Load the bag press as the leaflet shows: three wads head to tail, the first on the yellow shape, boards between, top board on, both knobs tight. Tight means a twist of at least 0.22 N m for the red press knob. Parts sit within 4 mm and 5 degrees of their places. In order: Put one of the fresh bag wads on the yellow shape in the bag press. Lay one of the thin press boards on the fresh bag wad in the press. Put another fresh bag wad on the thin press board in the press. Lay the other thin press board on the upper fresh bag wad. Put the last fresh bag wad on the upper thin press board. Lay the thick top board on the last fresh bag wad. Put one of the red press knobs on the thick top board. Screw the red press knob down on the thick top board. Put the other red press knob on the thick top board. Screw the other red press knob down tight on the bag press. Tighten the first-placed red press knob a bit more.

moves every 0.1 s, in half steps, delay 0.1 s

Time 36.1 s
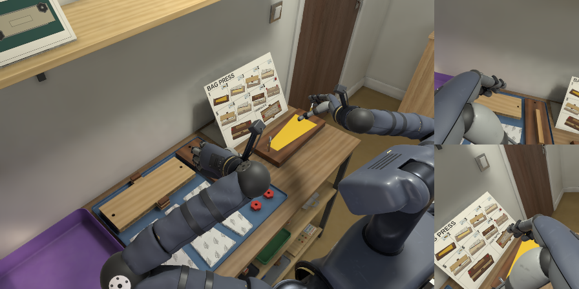C543 R573674482428554543549496587096t515488623i521606624m504606625r487607622l472604602e669678454 L501655410521565573594507467096t515512623i521394624m504394625r487393622l472396602e453662331

hold
B500500506
B500500519
L498500498 B500500537
R496500498 B500500552
R494498496 B500500560
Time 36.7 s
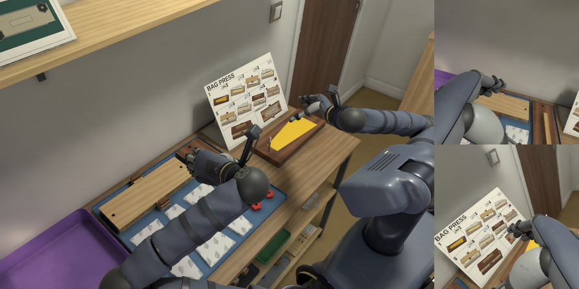C543 R562674480424554537542496591096t515488623i521606624m504606625r487607622l472604602e662678458 L496655403515565575597507475096t515512623i521394624m504394625r487393622l472396602e453662324

L498500496 B500500560
R500500500 B500500554
B500500542
B500500525
R504500502 L502500504
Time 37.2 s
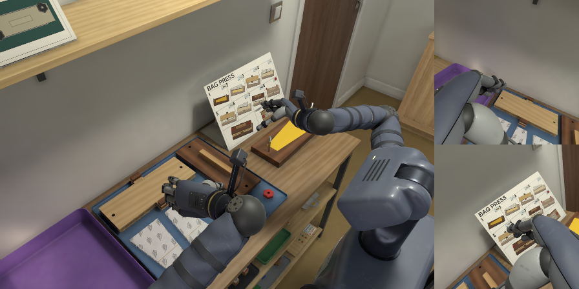C543 R534674472419554522523496597096t515488623i521606624m504606625r487607622l472604602e634678471 L484655383500564576600507494096t515512623i521394624m504394625r487393622l472396602e459662295

L502500506
R504500502
hold
hold
hold
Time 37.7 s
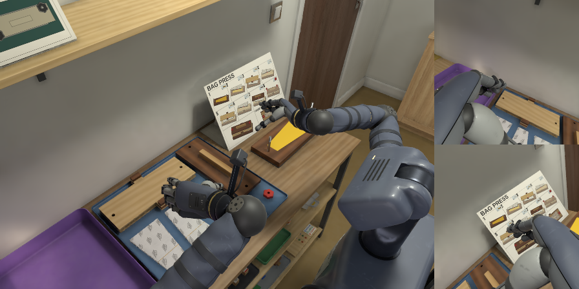C543 R534674472419554521523496597096t515488623i521606624m504606625r487607622l472604602e633678471 L484655383500565576600507495096t515512623i521394624m504394625r487393622l472396602e459662294

hold
hold
hold
Ri498500500m500487500r500495501
Ri496500500m500461491r500472499l501485506
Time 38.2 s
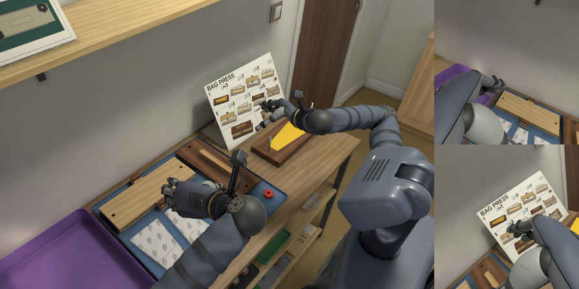C543 R534674472419554521523496597096t515488623i521606624m504606625r487607622l472604602e633678471 L484655383500565576600507495096t515512623i521394624m504394625r487393622l472396602e459662294

Ri495500500m501443468r501440477l505454502
Rm502453454r502441452l507437478
Ri498500500m502477460r505466447l506452454
Rr503492468l504481457
Rm501499492r500499492l500500479
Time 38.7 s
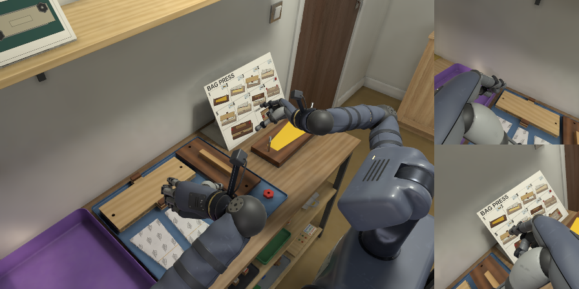C543 R534674472419554521523496597071t515488623i516604624m506544582r490540579l478540584e633678471 L484655383500565576600507495096t515512623i521394624m504394625r487393622l472396602e459662294

Rr500500498l501500496
R496502496498496502500t500505501i500496501m500500499r499500497l501500497 L494500496
R481508487495488510500 L481500487500496500500
R469512476489480517500i500496501 L465500476500494500500
R462516470485476521500 L448500465500492500500
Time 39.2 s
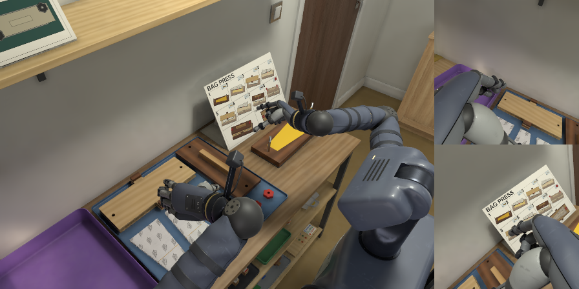C543 R532675470416552517519498598066t515492624i516602625m506544574r490540566l479539560e634679471 L482655382499565576600507496096t515512623i521394624m504394625r487393622l472396602e460662292

R458518470483474521500 L437500458500488500500
R458516470483474521500 L433500454500486500500
R456516468481474521500 L429500452500488500500
R454518469479474519500 L429500452500488500500
R454518467477474517500 L429500452500486500500
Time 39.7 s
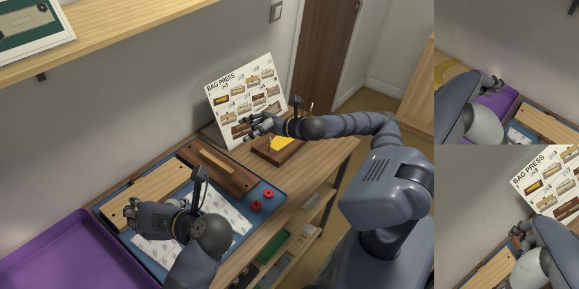C543 R518679460407533485490518598064t515493624i516601625m506544574r490540566l479539560e636684470 L463655369490565576600506507096t515512623i521394624m504394625r487393622l472396602e463669275

R454520467477476517500 L429500452500486500500
R452520467477476515500 L429500454500486500500e527508448
R450520467475476513500 L429498454500486502500
R448520465473476514500e466520504 L429498452500488502500
R448520465473478512500e464522504 L429500452500488500500
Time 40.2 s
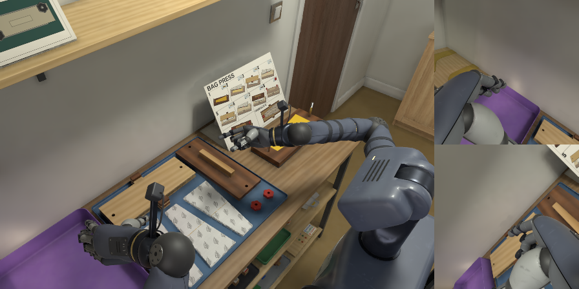C543 R505684449410512458464536586064t515493624i516601625m506544574r490540566l479539560e631691471 L443655356481565574598507520096t515512623i521394624m504394625r487393622l472396602e470673261

R448520463470478508500 L429500452500486500500
R446522461470478506500 L429502454500486500500
R444522461470478504500 L431500456500488500500
R444522459470478502500 L437500458500488500500
R441522457468480500500 L448500465500490502500
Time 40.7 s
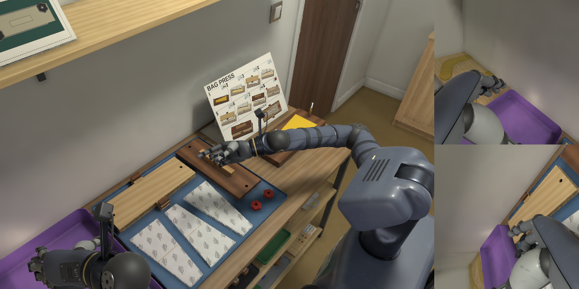C543 R489689438421491439445555563064t515493624i516601625m506544574r490540566l479539560e617698472 L423655343473565571595507531096t515512623i521394624m504394625r487393622l472396602e475675254

R441524455468480496500 L462500474500492502500
R444520459472482494500e438500496 L477500483500494500500
R454516467478486493500e448498495 L490498495
R471512476486492495500e464498496
R487504489494496498500 L502500500
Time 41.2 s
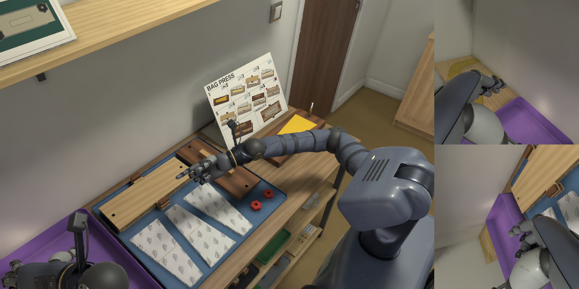C543 R475694426431477431440571537064t515493624i516601625m506544574r490540566l479539560e601701470 L415655338469565569593507536096t515512623i521394624m504394625r487393622l472396602e476675253

R498500498
hold
hold
hold
R500498498496500498500
R500494492490498499500 L500498500
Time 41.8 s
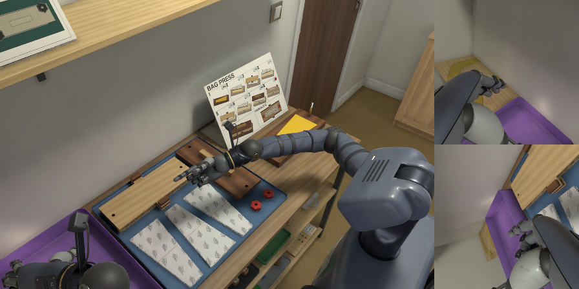C543 R474695425432476431439571535064t515493624i516601625m506544574r490540566l479539560e598700470 L415655338469565569593507536096t515512623i521394624m504394625r487393622l472396602e476676253

R495492482484496499500
R493488476476496499500e486498497
R490484471466496498500e484496497
R490478469458494496500e482498497
R488476467452492495500e476500495
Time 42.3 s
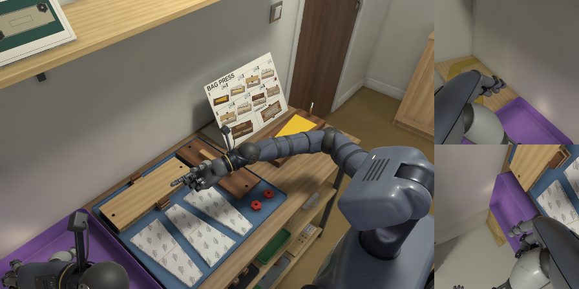C543 R472690420434461436440579515064t515493624i516601625m506544574r490540566l479539560e596700470 L415655338469565569593507536096t515512623i521394624m504394625r487393622l472396602e476675253

R484474467448494493500e472498494
R480474467441496491500e469498492
R478476467435494488500e465498490
R474478473431496484500
R471484480429498480500
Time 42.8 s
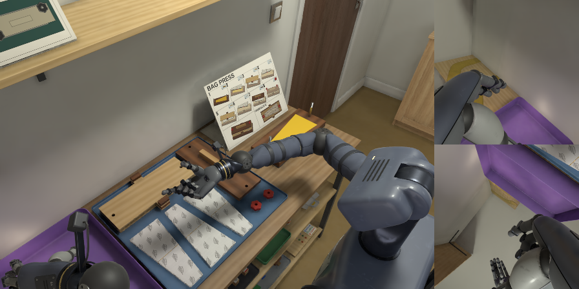C543 R468683412433439458447579471064t515493624i516601625m506544574r490540566l479539560e587700468 L415655338469565569593507536096t515512623i521394624m504394625r487393622l472396602e476675253

R467492482427500476500
R465502484424504472500e461492486
R463512486424506470500e459494482
R461530488426508466500i499500500e461494482
R463540488428510462500e459490480
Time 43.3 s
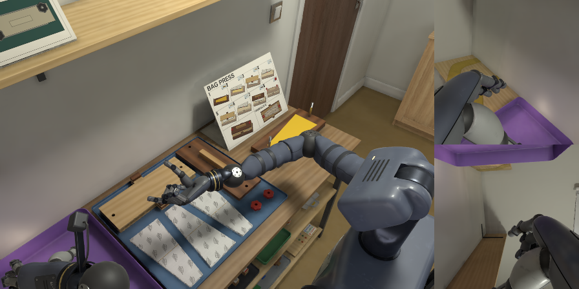C543 R456683409416447509462547420064t515493624i516601625m506544574r490540566l479539560e577698464 L415655338469565569593507536096t515512623i521394624m504394625r487393622l472396602e476675253

R467552486431512458500e461490480
R473564484435514456500e463490480
R481574479439516453500
R489576477443518453500
R497580474449520453500
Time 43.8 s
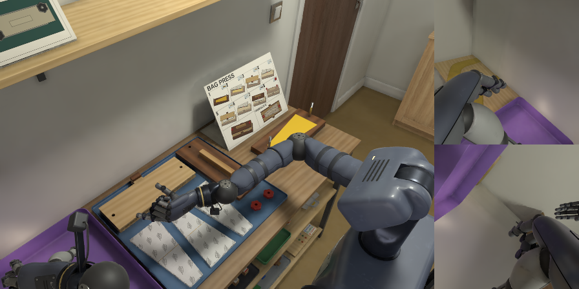C543 R449700406408495538462509408064t515493624i515601625m506544574r490540566l479539560e566696458 L415655338469565569593507536096t515512623i521394624m504394625r487393622l472396602e476675253

R506582472457520452500
R514578469461520454500e471486480
R520572469466520458500e473486480
R524566471472518460500e477488481
R529560474478516463500e479488483
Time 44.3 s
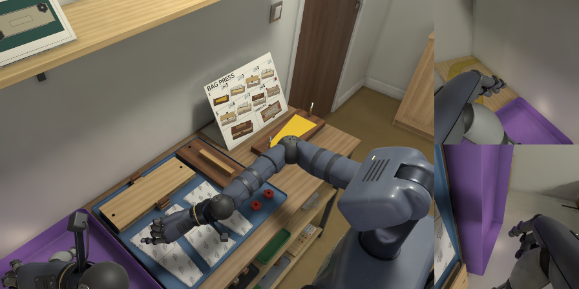C543 R452726398429554546442493419064t515493624i515601625m506544574r490540566l479539560e557694452 L415655338469565569593507536096t515512623i521394624m504394625r487393622l472396602e476675253

R529550476482514469500e483488487
R527540480486512473500
R523530485489510477500
R517522489491508482500
R512514491495506488500
